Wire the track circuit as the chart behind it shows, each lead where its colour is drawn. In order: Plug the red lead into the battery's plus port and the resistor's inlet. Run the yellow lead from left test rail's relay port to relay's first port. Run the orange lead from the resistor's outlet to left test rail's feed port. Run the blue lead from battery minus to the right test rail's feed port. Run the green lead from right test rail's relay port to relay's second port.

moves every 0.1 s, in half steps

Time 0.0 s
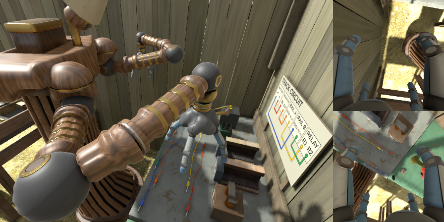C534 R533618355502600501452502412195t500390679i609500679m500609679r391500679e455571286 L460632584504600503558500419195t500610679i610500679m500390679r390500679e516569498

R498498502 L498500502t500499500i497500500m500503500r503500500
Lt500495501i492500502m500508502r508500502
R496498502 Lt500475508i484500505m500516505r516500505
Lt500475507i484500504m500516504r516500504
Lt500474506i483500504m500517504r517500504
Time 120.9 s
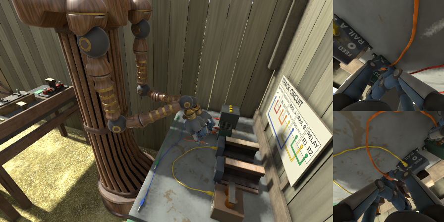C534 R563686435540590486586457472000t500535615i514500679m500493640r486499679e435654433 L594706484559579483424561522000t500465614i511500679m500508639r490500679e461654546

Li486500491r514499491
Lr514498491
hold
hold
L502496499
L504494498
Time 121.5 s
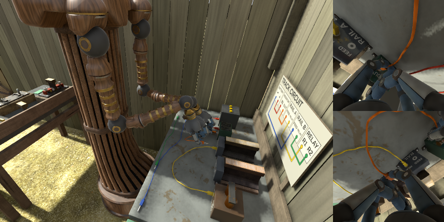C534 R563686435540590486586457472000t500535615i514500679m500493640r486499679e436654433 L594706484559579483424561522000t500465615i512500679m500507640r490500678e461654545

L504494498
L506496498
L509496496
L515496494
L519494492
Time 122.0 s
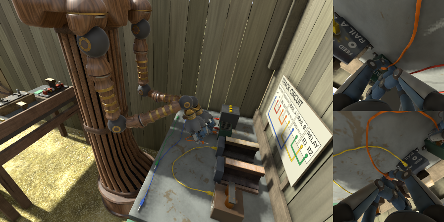C534 R563686435540590486586457472000t500535615i514500679m500493639r486499679e436654433 L596706483559579484424561522000t500465614i512502679m500508639r490503678e463654545

L521494494
L523494493
L524496490t500501505i489493494r508493495
L520496492i487491493r512490493
L519496492t500501506r514490492
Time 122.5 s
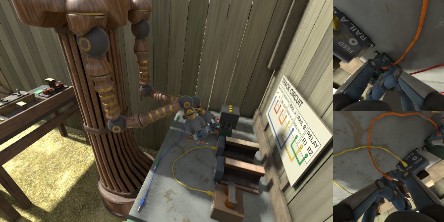C534 R563686435540590486586457472000t500535615i514501679m500493640r486499679e436654433 L600705482558580484423560522000t500465614i511505678m500508640r489505678e467654543

L509498496i487490493
L497498499t500500507i487490492r514490491
L492500501i486490491r514490491
L488500503
L490496502
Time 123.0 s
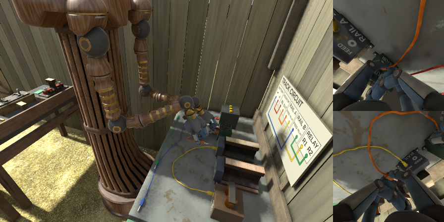C534 R563686435540590486586457472000t500535615i514501679m500493639r486499679e436654432 L598706483558579484424561522000t500465615i510498678m500507640r489497678e465654544

hold
hold
Lt500501505i493505497r507506497
L497496499t500501506i507502501r493502501
hold
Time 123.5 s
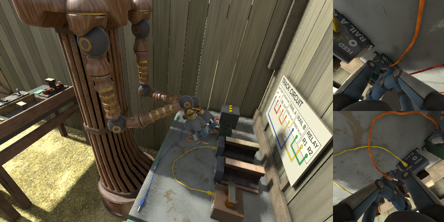C534 R563686435540590486586457472000t500535615i514501679m500493639r486499679e435654433 L598705483559579483424561522000t500465614i511499678m500507640r489498678e464654544

Lt500501508i507497501r493498501
Lt500501507i507499500r493499500
Li507501500r493501500
Lr495502500
Lt500501506i503502501
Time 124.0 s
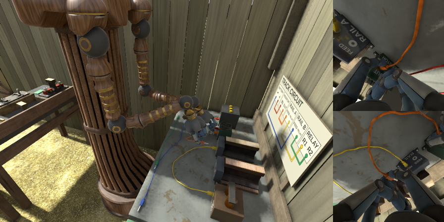C534 R563686435540590486586457472000t500535615i514501679m500493639r486499679e435654433 L597706483559579483424561522000t500465615i521499678m500507640r478498679e464654544

Lt500501505r500501500
Lr500501500
Lt500501506
Lt500501507
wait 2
R500500504 L488492503
R501502508 L478484509
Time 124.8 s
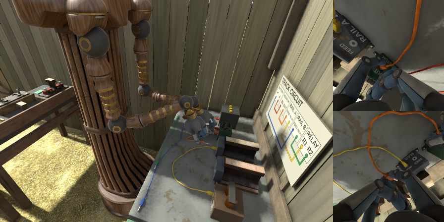C534 R563686436540590487586457472000t500535615i514501679m500493639r486499679e436654433 L596705483559579483424561522000t500465615i522500679m500507640r477500679e463654544

R503502514 L466480516t500501506
R505504517 L458478524t500501505
R506506519 L456480529
R506506519 L456482531t500501506
R508506519 L454484531
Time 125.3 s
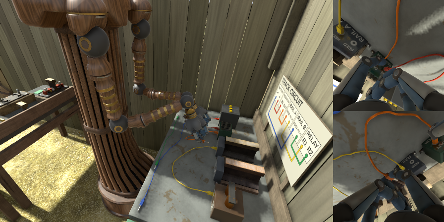C534 R565688440540590486586457472000t500535615i514501679m500493639r486499679e438653433 L585699491559579483424561522000t500465614i522500679m500508640r477500679e452654549

R508506519 L455486533500498500500t500500507
R506506519 L457488533501492502500
R506506519 L457490533501484502500
R507506517 L457492533502476504500
R507506517 L457492533500468504500t500501506
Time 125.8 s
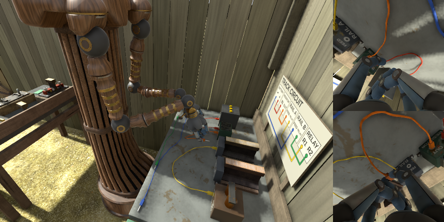C534 R567690445540590486586457472000t500535615i514501679m500493639r486499679e441653433 L573697500559580492420560510000t500465615i522500679m500507640r477500679e440652554

R507508517 L458492534500464504500t500501505
R507508517 L458494534502464506500
R507508517 L460496534502466506500t500501506
R507508517 L460496535500464506500t500501507
R509508516 L460498535500464506500
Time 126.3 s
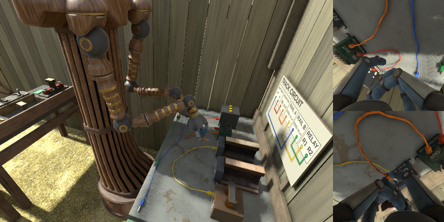C534 R570693450540590486586457472000t500535615i514500679m500493639r486499679e443653433 L561696511554583511419555482000t500465614i522500679m500507639r477500679e434651554

R509508516 L460498535500466504500
R508510514 L461500537498464505500
R508512514 L461502537499464507500
R508510514 L462502535500466506500t500501506
R510510513 L463502537500464504500t500501505
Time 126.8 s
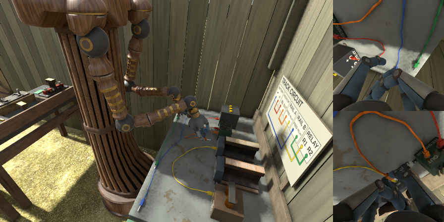C534 R573696454540591486586457472000t500535615i514500679m500493639r486499679e447652433 L551696521544586526427551455000t500465615i522500679m500507640r477500679e430650553

R509512511 L461504537498464505500
R509514511 L462506539498466505500t500501506
R508514510 L464510538497466503500t500501507
R509514507 L466512538497464503500
R510516504 L466514538495464504500
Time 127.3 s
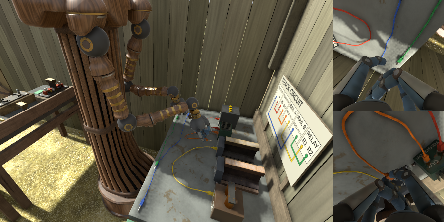C534 R576700457540590486586457472000t500535615i514500679m500492639r486499679e450651433 L541699532530588536444547431000t500465614i522500679m500508639r477500679e425649551

R510514503 L467518535495466504500
R507512501 L476522527497466503500
R504510500 L483522518497468503500t500501506
R504506498 L491516510497476503500t500501505
R501502497 L495512504499484503500
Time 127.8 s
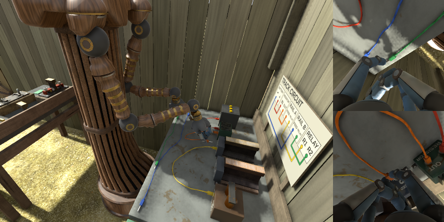C534 R579704457540590486586457472000t500535615i514500679m500493639r486499679e452651433 L535705538517590539464543417000t500465614i522500679m500507640r477500679e426649547

L498504501500492500500t500501506
L497500499
R498498501 Lt500500507
hold
hold
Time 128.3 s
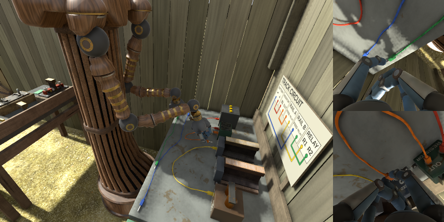C534 R579704457540590486586457472000t500535614i514500679m500492638r486499679e452651433 L535705538516590540466543416000t500465615i522500679m500507640r477500679e426649547

R506500500
R515502500503502501500 Lt500501506
R519500499 Lt500501505
R519498494
R517498493 Lt500501506
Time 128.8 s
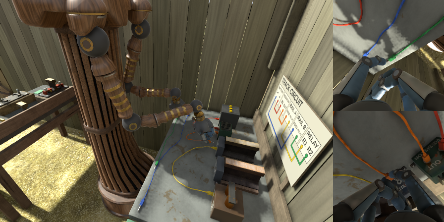C534 R583704456540591487586458471000t500535615i514500679m500493639r486499679e456650432 L535705538516590540466543416000t500465614i522500679m500507640r477500679e426649547

R515498494 Lt500501507
R511496495
R509498496
R507498497
R506498498
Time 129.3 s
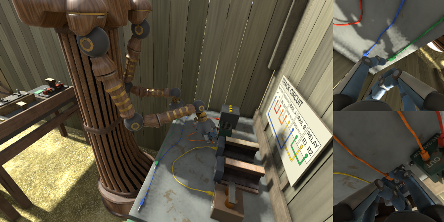C534 R587704455540591487586458471000t500535615i514501679m500493639r486499679e460648432 L535705538516590540466543416000t500465615i522500679m500507640r477500679e426649547

Lt500501506
R499498498 Lt500501505
hold
Lt500501506
R500498500 Lt500501507
R507498497
R513496495
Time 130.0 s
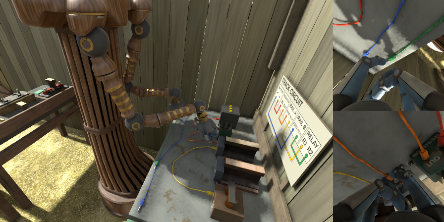C534 R588704455540591487586458471000t500535615i514501679m500493639r486499679e461648432 L535705538516590540466543416000t500465614i522500679m500508639r477500679e426649547

R515496494
R513498495
R509498494 Lt500501506
Lt500501505
hold
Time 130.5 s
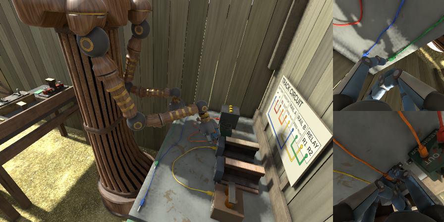C534 R591704454540591487586458471000t500535615i514499679m500493639r486498679e464647431 L535705538516590540466543416000t500465614i522500679m500507640r477500679e426649547

Lt500501506
Rt500499506i507500501r493500501
Lt500500507
Rt500499507
Ri507500500r493501500
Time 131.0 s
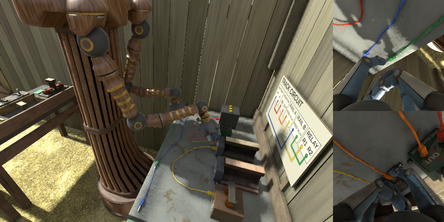C534 R591704454540591487586458471000t500535614i521499680m500492638r480498680e464647431 L535705538516590540466543416000t500465615i522500679m500507640r477500679e426649547

Ri503501499m500493490r497501499
Ri501501499r499502499 Lt500501506
Rt500499505 Lt500501505
hold
Lt500501506
Lt500501507
Rt500500506
R498498501t500500507
hold
